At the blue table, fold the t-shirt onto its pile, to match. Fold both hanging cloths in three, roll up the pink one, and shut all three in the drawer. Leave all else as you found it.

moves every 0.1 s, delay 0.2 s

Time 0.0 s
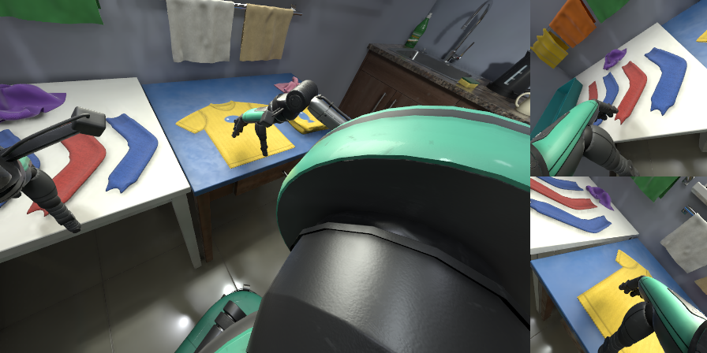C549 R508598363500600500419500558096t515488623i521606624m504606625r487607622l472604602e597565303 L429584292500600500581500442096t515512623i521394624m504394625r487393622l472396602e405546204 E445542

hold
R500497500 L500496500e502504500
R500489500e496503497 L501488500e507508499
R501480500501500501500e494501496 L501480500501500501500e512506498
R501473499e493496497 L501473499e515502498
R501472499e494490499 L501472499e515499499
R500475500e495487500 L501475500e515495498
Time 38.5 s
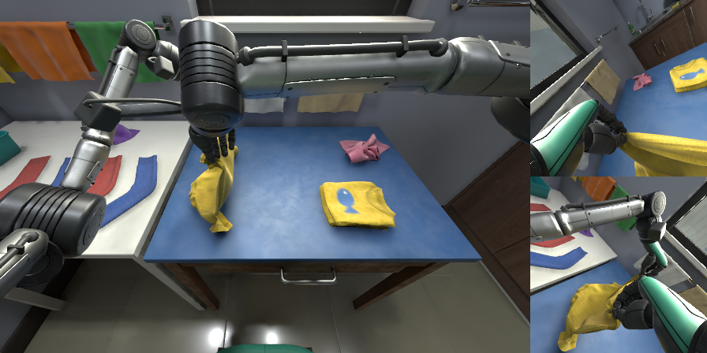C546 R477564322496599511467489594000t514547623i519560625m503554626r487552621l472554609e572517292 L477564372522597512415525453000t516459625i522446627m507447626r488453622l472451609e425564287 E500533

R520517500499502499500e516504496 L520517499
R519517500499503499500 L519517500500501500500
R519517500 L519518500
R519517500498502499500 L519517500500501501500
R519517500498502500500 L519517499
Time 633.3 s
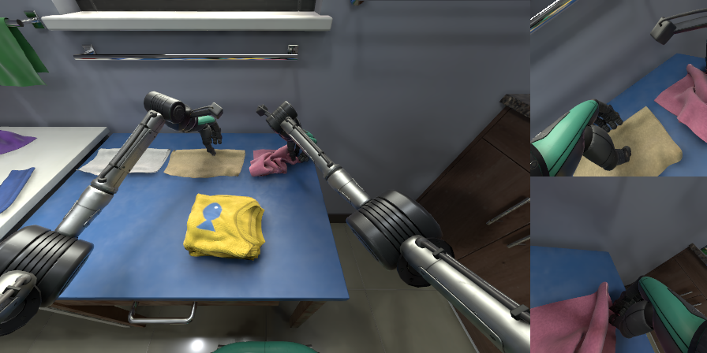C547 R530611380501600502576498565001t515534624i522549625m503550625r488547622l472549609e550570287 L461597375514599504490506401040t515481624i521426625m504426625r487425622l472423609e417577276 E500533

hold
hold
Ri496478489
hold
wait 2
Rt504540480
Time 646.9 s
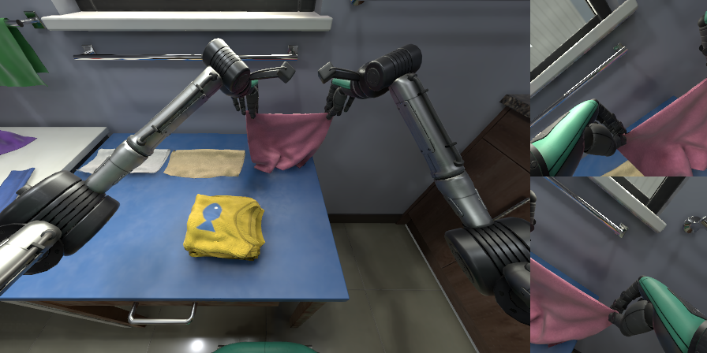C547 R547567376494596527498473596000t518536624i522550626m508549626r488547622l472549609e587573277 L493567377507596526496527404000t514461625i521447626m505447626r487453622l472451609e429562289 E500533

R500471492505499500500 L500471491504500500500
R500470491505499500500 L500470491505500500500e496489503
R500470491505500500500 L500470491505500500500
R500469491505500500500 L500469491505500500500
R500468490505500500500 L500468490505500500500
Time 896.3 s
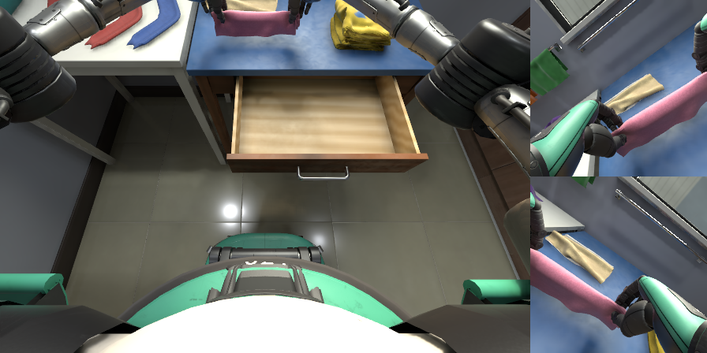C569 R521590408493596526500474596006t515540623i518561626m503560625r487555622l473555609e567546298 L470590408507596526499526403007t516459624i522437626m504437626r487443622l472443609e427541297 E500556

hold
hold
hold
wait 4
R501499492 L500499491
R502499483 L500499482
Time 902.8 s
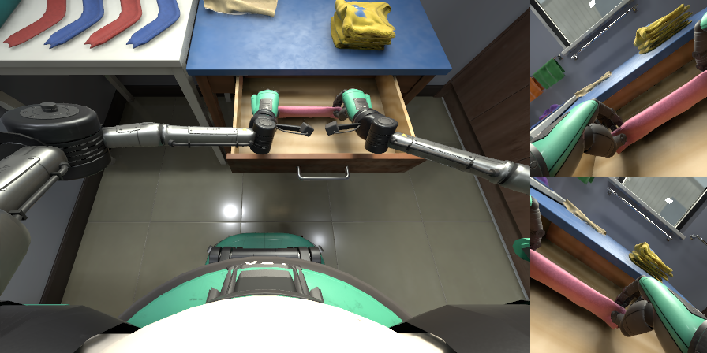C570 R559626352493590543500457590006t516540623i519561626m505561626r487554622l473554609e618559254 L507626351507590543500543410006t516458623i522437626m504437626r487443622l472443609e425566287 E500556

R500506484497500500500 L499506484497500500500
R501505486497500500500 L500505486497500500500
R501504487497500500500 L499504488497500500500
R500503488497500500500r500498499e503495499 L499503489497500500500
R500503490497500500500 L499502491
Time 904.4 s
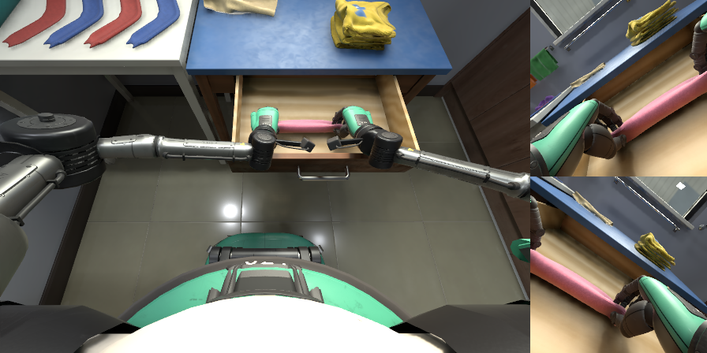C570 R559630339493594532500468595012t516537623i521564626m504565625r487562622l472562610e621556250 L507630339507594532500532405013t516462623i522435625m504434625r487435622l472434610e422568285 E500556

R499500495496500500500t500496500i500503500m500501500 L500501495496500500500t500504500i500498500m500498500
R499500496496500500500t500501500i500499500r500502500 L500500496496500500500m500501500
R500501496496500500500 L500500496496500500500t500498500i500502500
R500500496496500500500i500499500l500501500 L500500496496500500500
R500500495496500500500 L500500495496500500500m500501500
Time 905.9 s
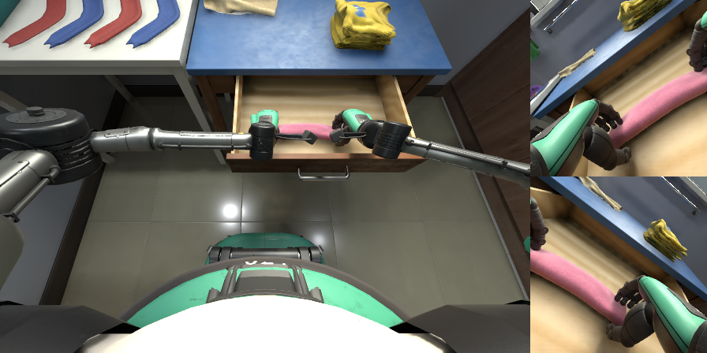C570 R559631333493599514500486599042t515518624i521575626m504575625r488576621l472578609e622553251 L507631333507599514500514401042t515482624i522425626m504425625r487424621l473422609e422566286 E500556

R500498497491500500500i500500499 L500498497491500500500
R500498496490500500500 L500498496491500500500
R500497494490500500500 L500498493490500500500e500494503
R500498492489500500500 L500498492489500500500m499501499e500493504
R499498491489500500500 L500497491488500500500
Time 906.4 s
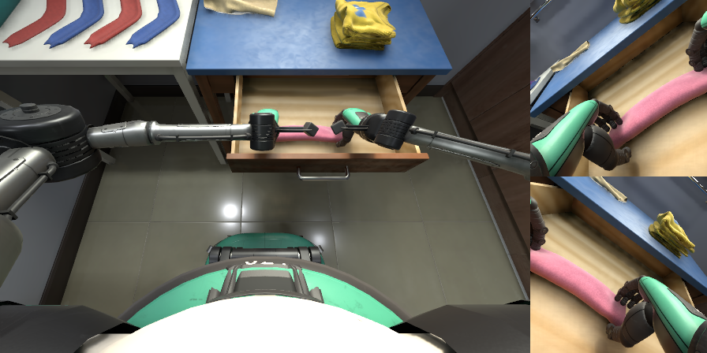C570 R559630331493600502500498600042t515518624i521575625m504575625r488576621l472578609e622551253 L507630332507600502499502400042t515482624i521425626m504425625r487424621l473422609e422565286 E500556

R500498490489500500500 L500498490489500500500m499501500
R500498491490500500500 L500498491490500500500i500500499
R500498492491500500500 L500498492492500500500
R500498493493500500500 L500498493493500500500
R500498494494500500500i500500501m499500500 L500499493493500500500m501500500
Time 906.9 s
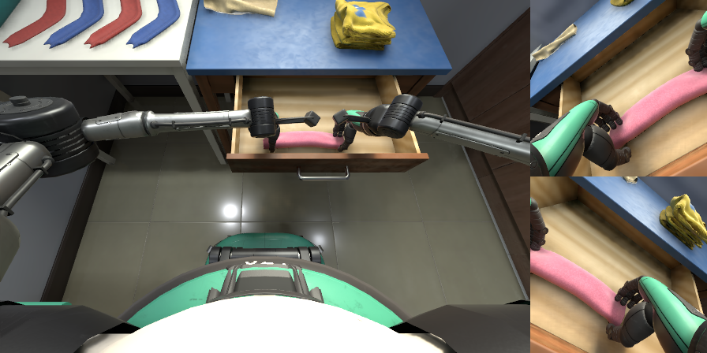C570 R559629327493599485500515599042t515518624i521575625m504575625r488576621l472578609e622550254 L507629327507599485499485401041t515482624i521425625m503426625r487424621l473422609e422563287 E500556

R500499494495500500500 L499499494494500500500m501499500
R500499495496500500500 L500499495496500500500i501500501
R500500496497500500500 L500500496
L500500498499500500500
R500500500m501500500
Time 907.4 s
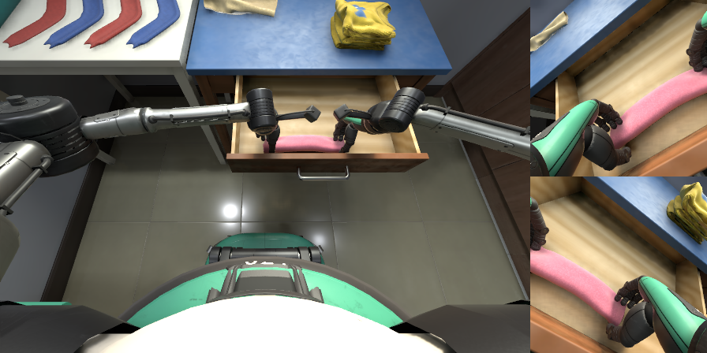C570 R559628323493597475500525597042t515518624i521575626m503575625r488576621l472578609e621549255 L507628323507597475499475403042t515482624i521425625m504425625r487424621l473422609e421562288 E500556

Lm500500501
Li499500500
R500499500i500500499
R500498500 L500499500
R500496500 L500497500m499499500
R500495500 L500494500
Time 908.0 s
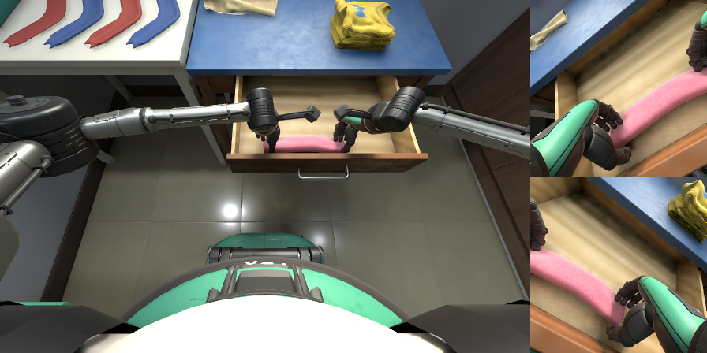C570 R559628323493596474500526597042t515518624i521575626m504575625r488576621l472578609e621549255 L507628323507596474499474403042t515482624i521425625m504425626r487424621l473422609e421562288 E500556

R500493500 L500492500
R500491500 L500491500
R500488501 L500489501
R500486501 L500486502m501501500
R500484502 L500483503
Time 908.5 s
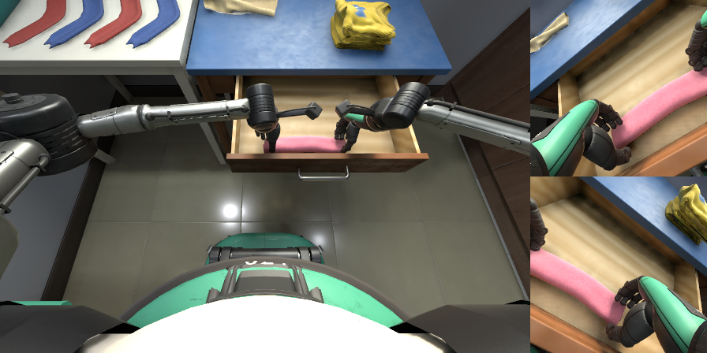C570 R559626323493596474500526597042t515518624i521575625m504575625r488576621l472578609e622548255 L507626323507596474499474403042t515482624i521425625m503424626r487424621l473422609e421562288 E500556

R500481503 L500481502e500490505
R500479505e501491502 L500480504
R500479507501500500500 L500479508501500501500
R500479511503500500500 L500479512503500501500
R500479516505500500500 L500479516505500500500
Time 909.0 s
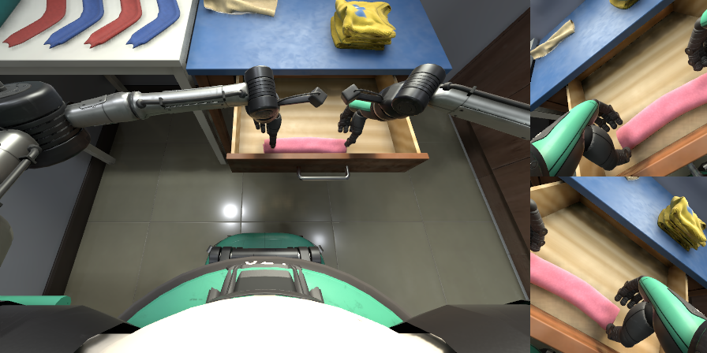C570 R559618324493596474500526597042t515518624i521575625m504575625r488576621l472578609e623545255 L507618324507596475499475403042t515482624i521425625m504425626r487424621l473422609e420558290 E500556

R500478521507500500500 L500478521506500500500
R500478525508500500500 L500478525508500500500
R500482521506500500500 L500482521507500500500
R500491511503500500500 L500491511
L500497503
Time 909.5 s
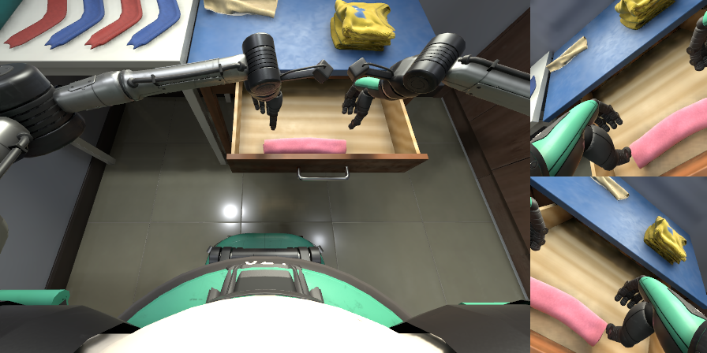C569 R559607334493598483500517599042t515518624i521575625m504575625r488576621l472578609e622543257 L507607334507598483500483401042t515482624i521425625m504425626r487424621l473422609e421553292 E500556

hold
hold
R492495504503500500500t500504500i500496500m500495500r500495500l500495500 L493496504502500500500t500495500i500505500m500505500r500504500l500505500
R484491509505500500500 L485491509505500500500
R476487514507500499500t500504500 L478487514507500500500r500504500
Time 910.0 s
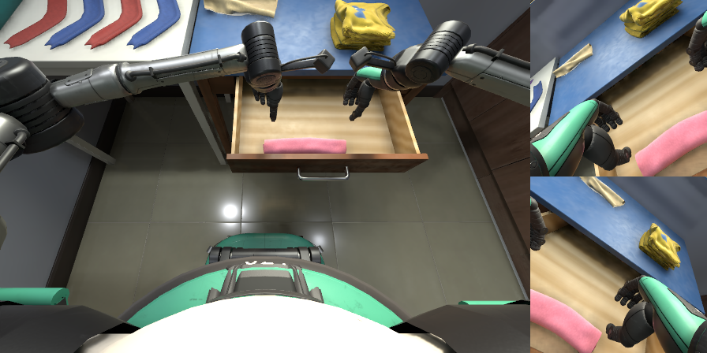C569 R559604337493599486501514599042t515518624i521575625m504575625r488575621l472578609e622543258 L507604337507599486500486401041t515482624i521425625m504425626r487424621l473423609e422552292 E500556

R473485516508500499500t500503500m500499500 L475485515508500500500t501493499i500504499m500502499r500503500
R470483518509500499500t501513498i500494499m500497499 L472484517509500500500t500499500i500501500m499500500r500501500e477489493
R469483518510500500500t500499500i500501500m499500500e485503522 L471483518510500501500r500501500
R469484517510500500500t501507499i500496500m500498500 L472483518510500501500m500499500
R472483517510500499500t500495501i500502501m500501500 L474484517509500501500i500499500
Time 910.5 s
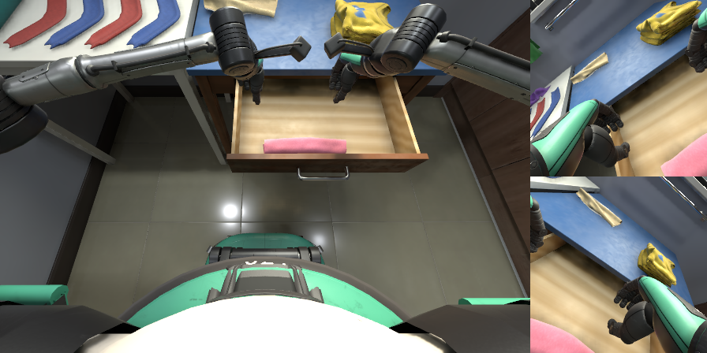C569 R548598344494600498500502600029t515526624i521570625m504570625r488571621l472573609e617546266 L496598344506600498500498400028t515474624i521432625m504431625r487429621l473427609e413549289 E500556

R475486514508500499500t500497501m500501500 L477487514507500500500
R480489512506500500500 L481489512506500500500
R488494507504500500500 L489493508504500500500
L496497503
hold
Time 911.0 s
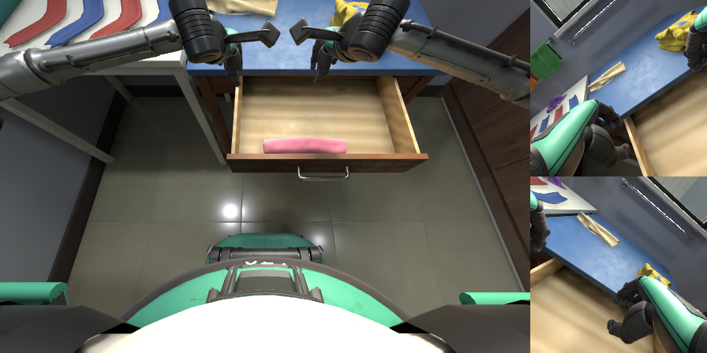C569 R533590353495599513500487599031t515524624i521570625m504570625r488571621l472573609e609548275 L483590353505599513500513401031t515476624i521430625m504430625r487430621l473427609e403545284 E500556

hold
hold
B501500500
B505502500
B512504500
B518506500
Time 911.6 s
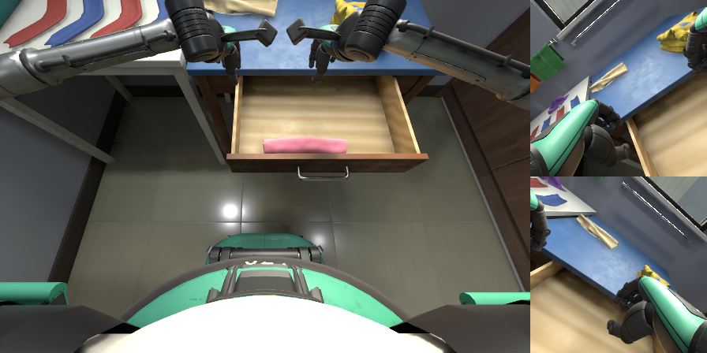C569 R533590353495599514500486599031t515524624i521570625m504570625r488571621l472573609e608548276 L483590353505599514500514401031t515476624i521430625m504430625r487430621l473427609e403545284 E500556

B524508500
B529510499
B533511499
B536512499
B538513500
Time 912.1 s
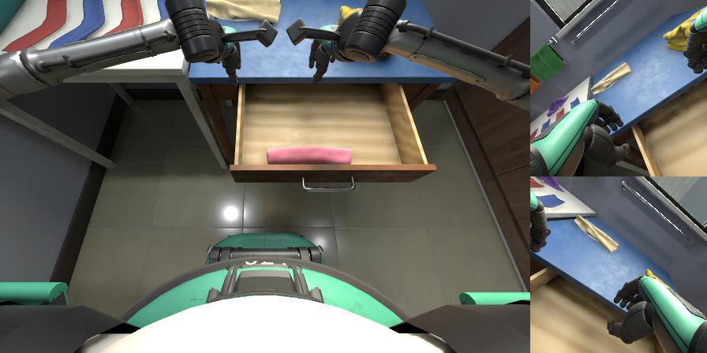C569 R533590353495599514500486599031t515524624i521570625m504570625r488571621l472573609e608548276 L483590353505599514500514401031t515476624i521430625m504430625r487430621l473427609e402545284 E500556

B539513500
B539513500
B538512499
B535512499
B531511499
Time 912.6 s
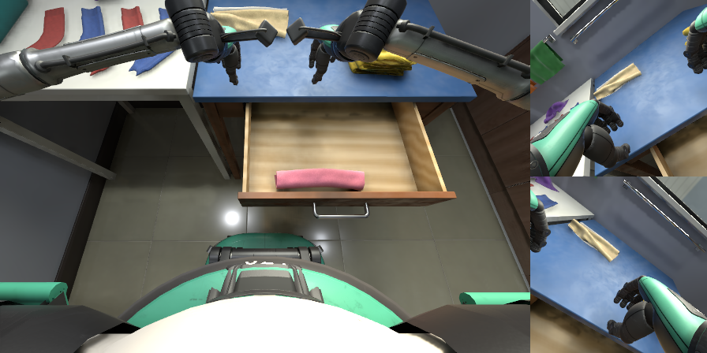C570 R533590353495599514500486599031t515524624i521570625m504570625r488571621l472573609e608548276 L483590353505599514500514401031t515476624i521430625m504430625r487430621l473427609e403545284 E500556

B527509500
B522507500
B516505500
B509503499
hold
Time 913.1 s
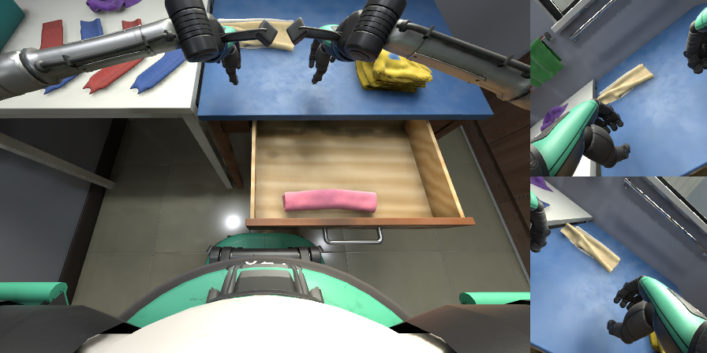C570 R533590353495599514500486599031t515524624i521570625m504570625r488571621l472573609e608548276 L483590353505599514500514401031t515476624i521430625m504430625r487430621l473427609e403545284 E500556

hold
hold
hold
hold
R497501510501500500500 L497501511501500500500
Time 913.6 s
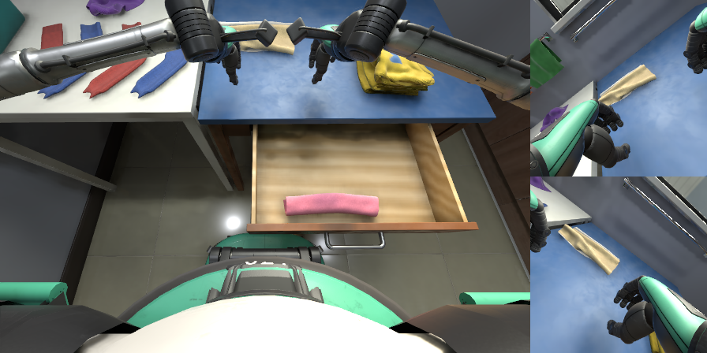C569 R533590353495599514500486599031t515524624i521570625m504570625r488571621l472573609e608548276 L483590353505599514500514401031t515476624i521430625m504430625r487430621l473427609e403545284 E500556

R494501520 L495501522
R491502529502500500500 L493502532502500500500
R490502534503500500500 L492503537503500500500
R489503539504500500500 L490503541504500500500e510499507
R489503542504500500500 L489502544504500500500e513498509
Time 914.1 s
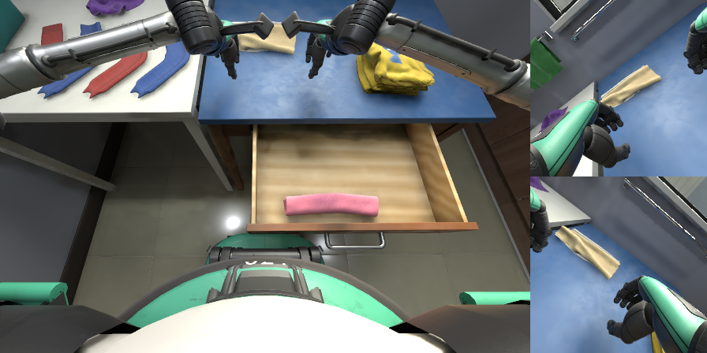C569 R531591359495599515500485599031t515524624i521570625m504570625r488571621l472573609e604549280 L481591359505599515499515401031t515476624i521430625m504430625r487430621l473427609e404545285 E500556

R488503543504500500500 L488502547504499500500e516499510
R487503544504500500500 L489503548504499500500e519501511
R487504544504500501500 L489503548504500500500e521501512
R488504543504500501500 L489503547504500499500e523500512
R489503540504500500500 L490502544504500499500
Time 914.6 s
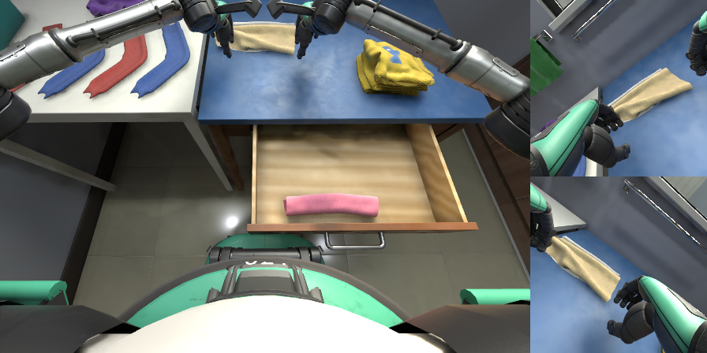C569 R526592379495598520500480598031t515524624i521570625m504570625r488571621l472573609e590551289 L476593381505598520500520402031t515476624i521430625m504430625r487430621l473427609e412545290 E500556

R489502537504500500500 L491501540504500500500
R490502532504500500500 L492502534504500500500
R492501526 L493501528
R496501515 L496500517502499500500
R499499506
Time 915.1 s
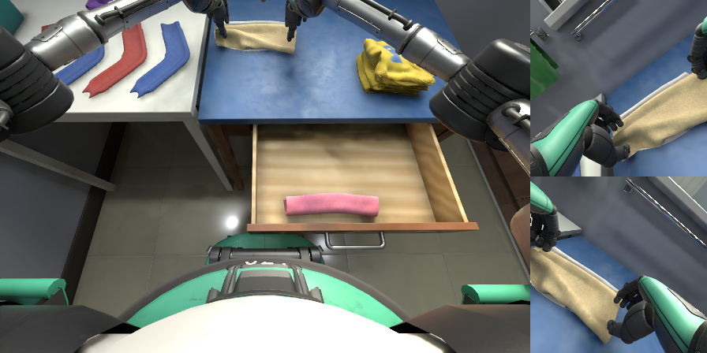C570 R519594401494597525500474597031t515524624i521570625m504570625r488571621l472573609e572550296 L471594405506597525500525403031t515476624i521430625m504430625r487430621l473427609e425545295 E500556

L500499501
L500499500501500500500
R500500500501500500500
hold
hold
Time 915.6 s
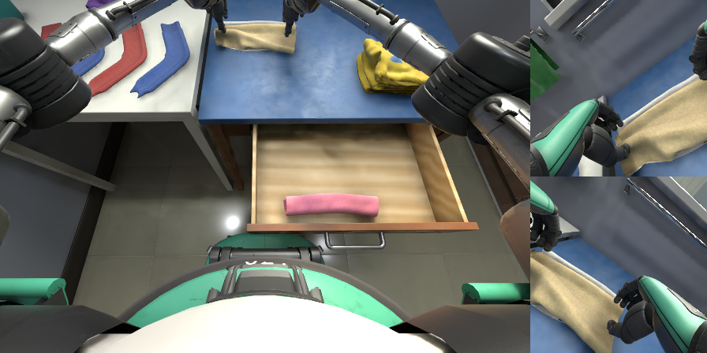C570 R518594405495596527500473596031t515524624i521570625m504570625r488571621l472573609e567549297 L470594409505596527500527404031t515476624i521430625m504430625r487430621l473427609e429545297 E500556

R500505501 L500505501t500504500i500497500m500497500r500496500l500497500
R500510503499500500500 L500509502499500500500
R500513503 L501512503t500503500l500497500
R500511503499500500500 L501511503499500500500
R500510501499500500500 L500510501
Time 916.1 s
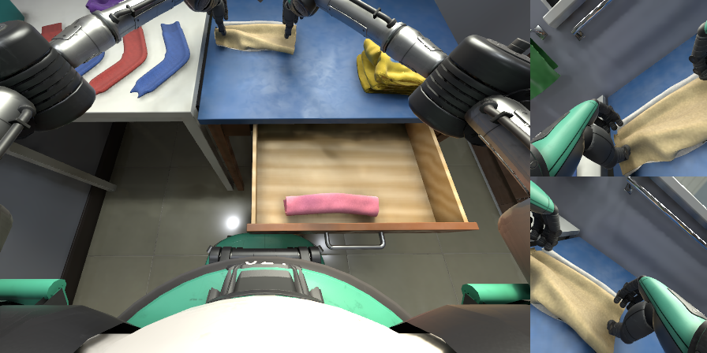C569 R518596406495596527500473596031t515524624i521570625m504570625r488571621l472573609e566550297 L470596410505596527500527404035t515478624i521428625m504428625r487428621l473426609e431546297 E500556

R500508501499500500500 L501507500499500500500
R500507500 L500507500
R499507500499500500500 L500507500499500500500
R500506500 L500506500
R500504500 L500505500499500500500
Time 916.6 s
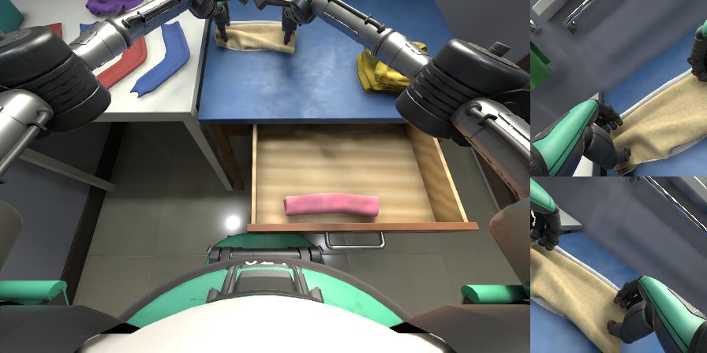C570 R518601407495597525500475597031t515524624i521570625m504570625r488571621l472573609e562551297 L470601410506597525500525403038t515480624i521427625m504427625r487426621l473424609e435547297 E500556

R500504500
Rt500499500
hold
Rt500498500
hold
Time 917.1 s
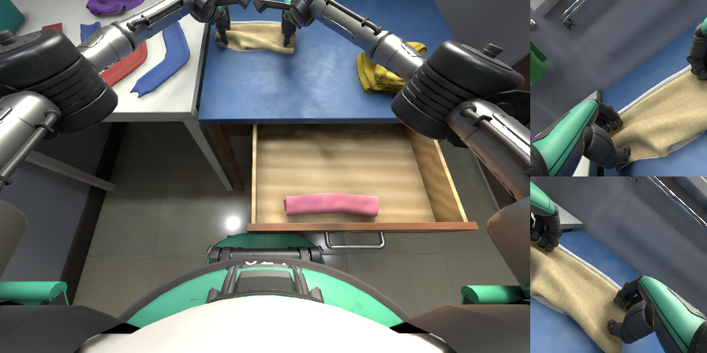C569 R518603407495597524500476597030t515525624i521570625m504570625r488571621l472573609e561551297 L470603410506597524500524403038t515480624i521427625m504427625r487426621l473424609e436548298 E500556

R501503500
hold
Rt500498501 L500501501
Rt500497501
hold
Lt500501501
hold
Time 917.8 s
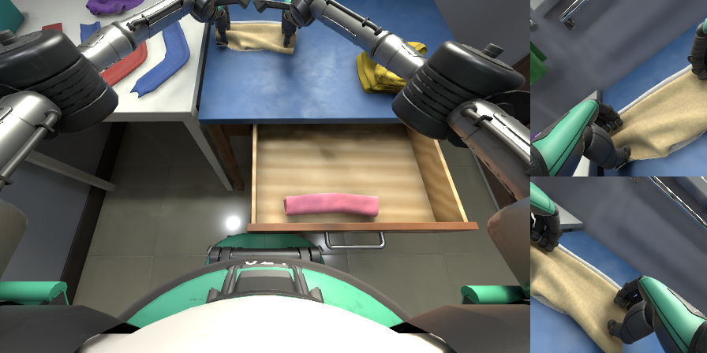C569 R518603407494597524500476597030t515525624i521570625m504570625r488571621l472573609e561551297 L470603411505597524500524403038t515480624i521427625m504427625r487426621l473424609e436548298 E500556

hold
Rt501496501 Lt500501500
R501503499499500500500 L500501499
R501504496497500500500e504497500 L501502496498500500500
R502504493497500500500e507498500 L502502493497500500500
R503503490496500500500t500494501 L503501490496500500500t500502500
R504504489496500500500 L503501489496500500500
R505504488496500500500t499493501 L504502488496500500500
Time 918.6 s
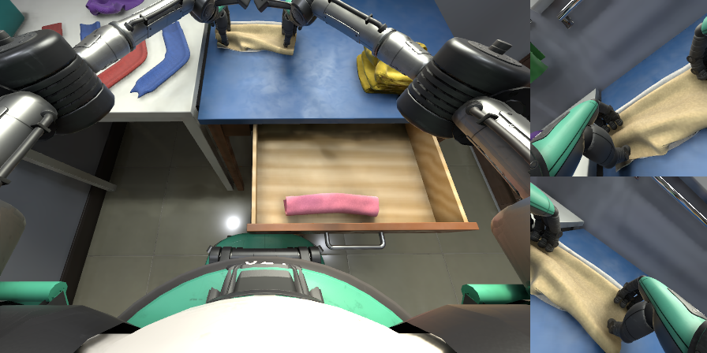C570 R519603406494597522500478598029t516526624i521570625m504570625r488571621l472573609e563550297 L470604409506597522500522402037t515479625i521427625m504427625r487426621l473424609e435548297 E500556

R506504488496500499500 L505502488496500500500t500502500
R506504487496500499500t498493501 L506501488496500500500
R507504487496500500500t498492501 L506501487496500500500
R508504486495500500500 L506502486496500500500e492497499
R510504484495500500500 L508502485495500500500t501502500
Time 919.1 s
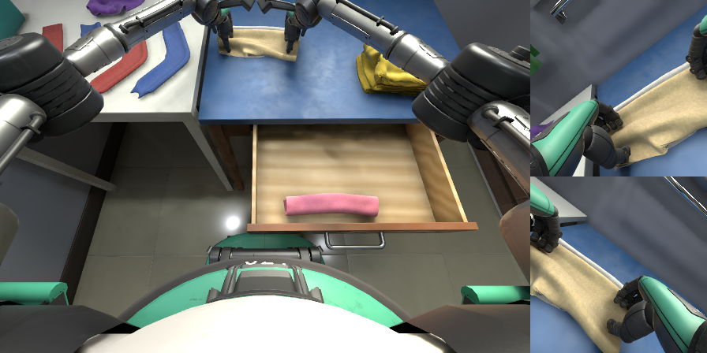C569 R521603400495599516500484599030t516525624i521570625m504570625r488571621l472573609e569551296 L473604403505599515500515401038t515479624i521427625m504427625r487426621l473424609e431548296 E500556

R511504483495500499500t498493500 L510502484495500500500t501503500
R512505482495500500500t498494500 L511502482495500500500
R512504481495500500500 L511502481495500500500
R513504481496500500500 L511502481496500500500
R513504481497500499500t500501500i500498500r500495500l500495500 L511502481497500500500
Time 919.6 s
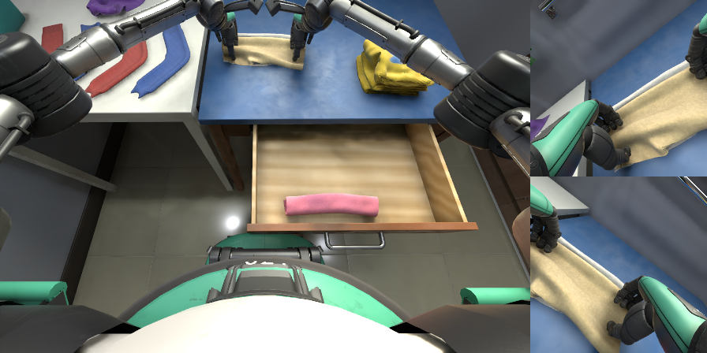C569 R525604392494600508500492600033t515522624i521570625m504570625r488571621l472573609e577552294 L477605395505600508501508400039t515480624i521427625m504427625r487426621l473424609e428548296 E500556

R512504481t500508499i500496499m500499500r500494500l500494500 L511502481t500500501
R511503481498500500500t501512498i500494499m500498500e521499491 L511502481498500500500t500499500r500502500l500502500
R511503481m500497499r500497500l500497500 L510503482t500494499i500503499m500501500r500506500l500506500
R511502481t500502500m500497500r500498500l500497500 L510503482t500489498i500506499m500503500
R510502481t499498501r500497500 L509502481t500492499i500504500e492499498
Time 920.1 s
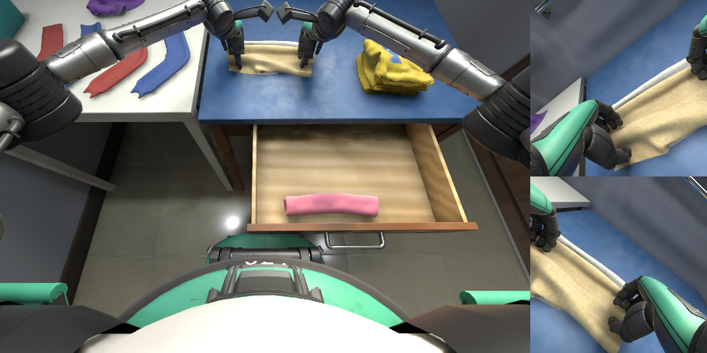C569 R531604382494600504500496600021t516531623i521565625m504569625r488565621l472567609e587553290 L483605384505600504501504400039t515481624i521427625m504426625r487427621l473425609e424548294 E500556

R510502482t499497501l500498500 L509502480t500497500r500503500l500502500e493499498
R510502482t499497501i500500501r500498500l500498500 L509502481i500501500m500502500r500503500l500503500e494500497
R510502481i500501501r500498500 L509503481t500501500m500502500r500503500l500503500
R510503481m500498500 L509503481t500502500
R510502481r500498500l500499500 L509503481r500502500
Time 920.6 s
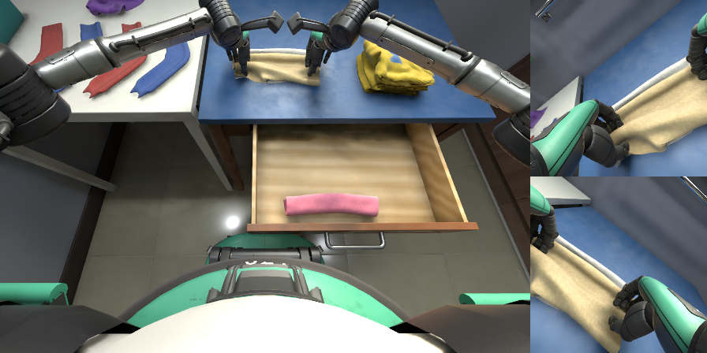C569 R535604373494600504500496600020t516531624i521564625m504567625r488562622l472563609e596553284 L487605375505600504501503400028t515473624i521432625m504428625r487433621l473432609e420549293 E500556

R509502482 L509503481t500502501i500499501
R509503482l500499500 L508503481
R509502481t499498500 L508503481
R509502481 L508503481i500501500m500502501r500501500l500501500
R509503481 L508503481l500502500
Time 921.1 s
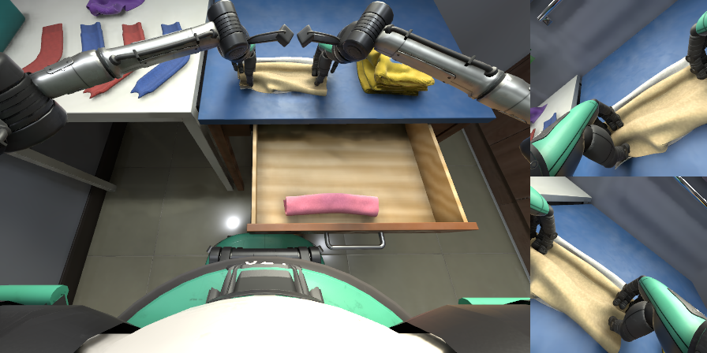C569 R540605364494600504500496600020t516530624i521565625m504566625r488560622l472562609e604553279 L491605365505600504501504400031t515476624i521431626m504429625r487435621l473433609e418550292 E500556

R509502482 L508503481e498500499
R507502485 L506503485m500502500r500501500
L504503491
Lt500499500r500501500
hold
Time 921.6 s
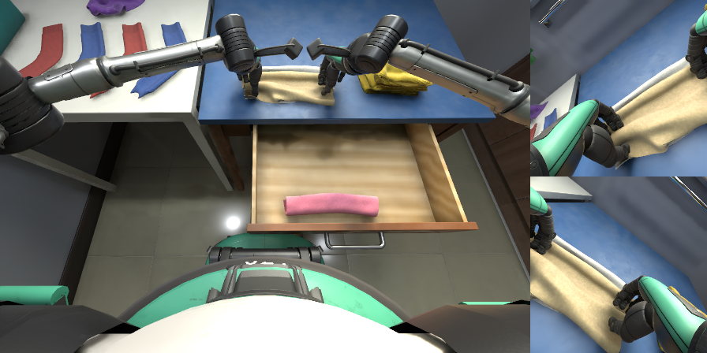C569 R543605356494600504500496600021t515529624i521565625m504566625r488560622l472562609e610552273 L495605357505600504501504400030t515476624i521432625m504430625r487436621l473435609e417550291 E500556

hold
R501501499494500499500t500499501 L500501500494500500500
R501499500489500499500t500493501i500506501m500506501r499508501l500506501e494493511 L500499500489500500500t500505501i500494501m500496501r500494501l500495501
R501498498487500500500t500481501i500518501m500517501r499522502l499517502 L500499498487500500500t500515501i500484501m500486501r500483501l499483501
R501498494489500500500t500476500i500525500m500523501r500527500l499527499 L501499494488500500500t500521500i500478500m500482501r500477501l499475499
R502499488493500500500t500480500i500522499m500522500r501521499l500521498 L502499488t500517499i500480499m500480500r501483500l500482498
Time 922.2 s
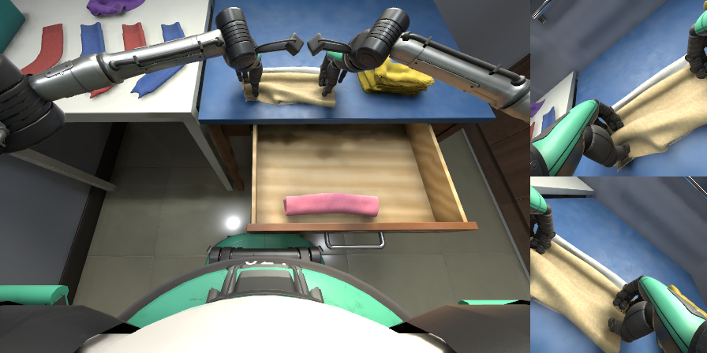C569 R543604355495600496500504600024t515527624i521566626m504567625r488561622l472563610e609551274 L495604356505600497501497400031t515476625i521431626m504429625r487435622l473433610e418550292 E500556

R503500484i500516498m500518499r501517498l502511498 L503501485i501484498m500483500r501483498l502492498
R505501481i500506499m500513499r500509499l502505499 L504502482i501490498m500488499r500487498l501495498
R506502479i500499500m499508500r500503500l501503499 L506502480i501496499m501493500r500492498e496500498
R507502478500500500500r500499500 L507503478i500502501r500501500e496500498
R508502478501500500500m499499501r500498500 L508502478500501499500i500504501m501502501r500504501e497501498
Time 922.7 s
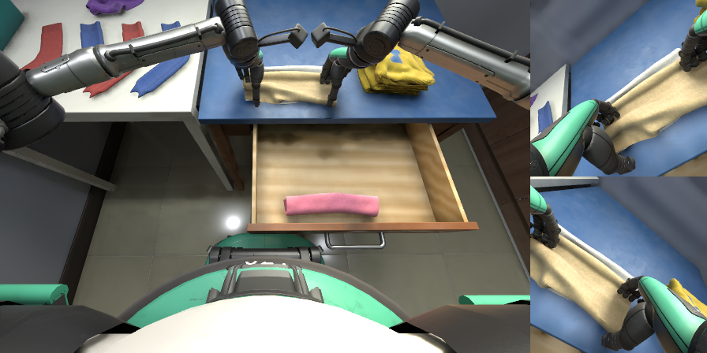C569 R544603350495599487500513599077t515502625i521594625m505594624r488593622l472591609e611549273 L496603351505599487501487401076t515497624i521406625m503406625r488408622l473410609e418549292 E500556

R508502478m500496501 L508503478i500504501m500504501
R509501478m500494501l500501500 L509502478500500500500m500506501
R510501478500500500500m500493501 L509502479m500507501
R510502478501500500500m500494501 L510502479500500500500m500507501
R509502479m499495501 L510502480m500506501
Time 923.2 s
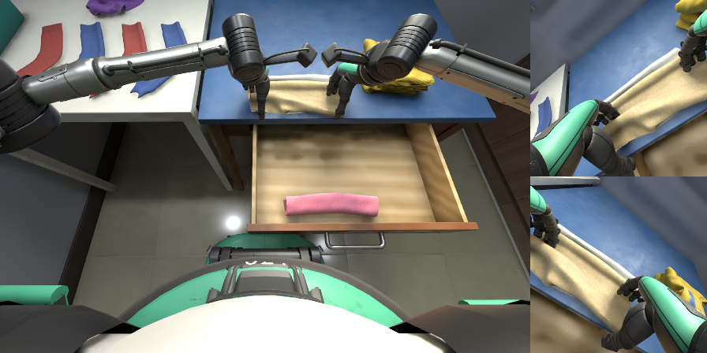C569 R548603338495599488500512599079t515501625i521592625m504598625r488592621l472593608e617547265 L500603339505599489500489401078t515498624i521408625m504402625r488407622l472406607e416550291 E500556

R509501480m499496501 L510502482m500506501
R508501483m499496500 L509502485
R507501487m500497500 L507502489
R505501491 L505502492
R504500494 L504502495m500502500
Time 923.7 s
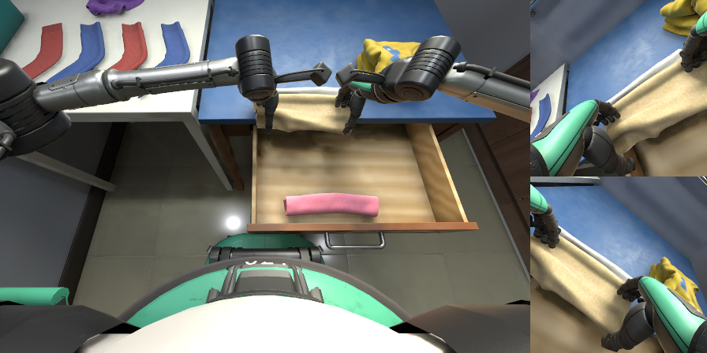C569 R553603329495599490500510599075t515501625i521592625m504591626r488592621l473592608e623544256 L504603330505599490501490401074t515498624i521408626m504409626r488407622l472406607e418552291 E500556

hold
Rm501500500 L501502499m500501500
R500501500m500501500
L500502499500500500500
Lm500500501
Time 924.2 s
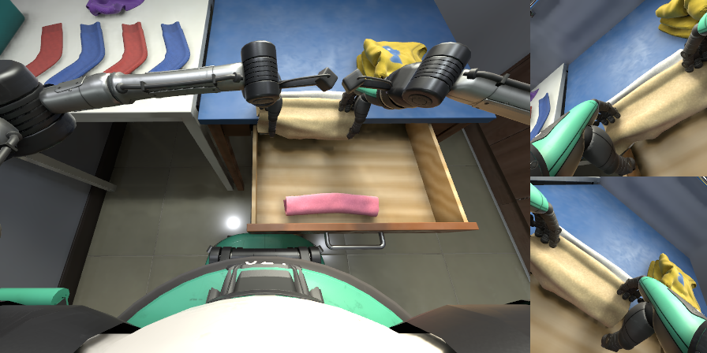C569 R554603326495599490500510599075t515501625i521592625m504590625r488592621l473592608e624543253 L506603328505599490500490401074t515498624i521408626m504410625r488407622l472406607e419552291 E500556

Rm500501500
hold
Rm500502500 Lm500499500
hold
hold
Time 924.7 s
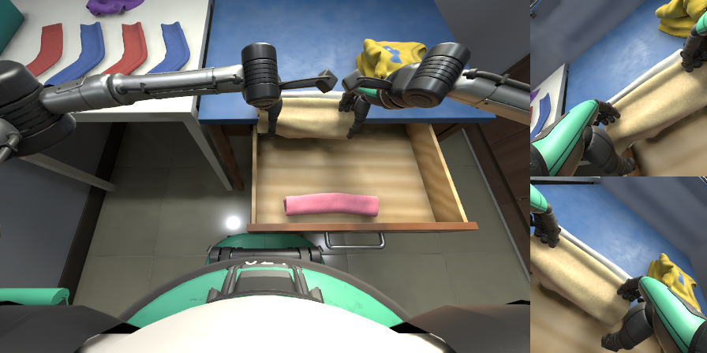C569 R554603326495599490500510599075t515501625i521592625m504591625r488592621l473592608e624543253 L506603328505599490501490400074t515498624i521408626m504409626r488407622l472406607e419552291 E500556

L501501501
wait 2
Rm499502501
R500502500503500500500t500495500i500505500m499508500r500505500l500506498 L500503500502500500500t500504500i500496500m500494500r500496500l500497499
R500504499510500500500t500491500i500507501m499514500r500509500l500508497 L500505499509500500500t500509500i500492500m500488500r500491500l500493497e497500499
R501507499516500500500i500507500m500514499l500507497 L500508499516500500500m500486500e497502498
R501509500519500500500m500511499 L500509500519500500500t500505500i500495500m500487500
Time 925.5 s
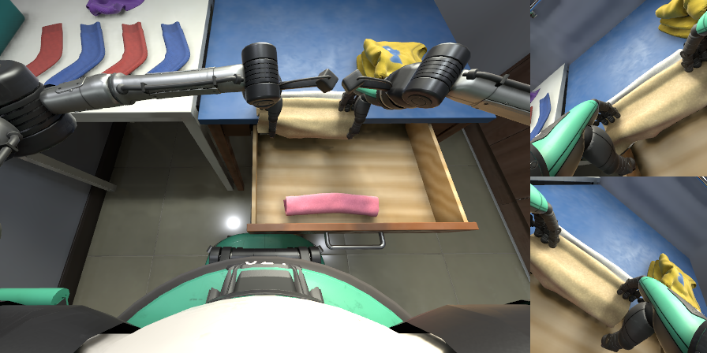C569 R554603326495599491500509600078t515500625i521593625m504593625r488594622l473594607e624543253 L506603328505599491501491400076t515499624i521407626m504408625r488406622l472405607e419553291 E500556

R500510501520500500500 L500511501520501499500m500492499
R500510502520500501500i500501500m500502500 L500511502520501499500
R499510502520500501500m500496501 L500511502520500500500m500499500
R500510502520500500500m500494501 L501510502520500500500m500502500
R500510501519500500500 L501509501518500500500i499500500m500505501e506509498
